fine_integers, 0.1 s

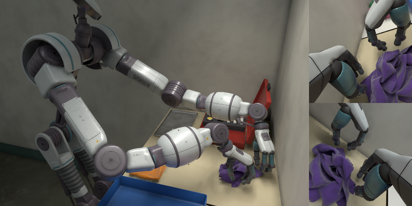R 836 -38 51, 0 0 -100, 100 10 0, 24, tips 21 36 153, 30 80 154, 6 80 154. L 929 87 54, -1 0 -100, -51 86 0, 30, tips 21 -33 153, 30 -83 155, 6 -83 154. Base. Camera 805 -1062 802, -31 87 -38, 94 33 0
83624,-3758,5127,-21103,-23247,15,2397,2150,3582,15292,2975,8009,15439,594,8030,15433,92900,8682,5385,8265,-30249,14,3013,2113,-3251,15305,2987,-8306,15498,614,-8301,15417,0,0,0

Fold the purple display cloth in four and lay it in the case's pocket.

83627,-3760,4924,-21106,-23245,9,2435,2164,3551,15297,2975,8010,15415,598,8076,15472,92900,8683,5189,8270,-30251,11,3010,2093,-3231,15341,2986,-8299,15499,617,-8293,15421,7,-2,-1
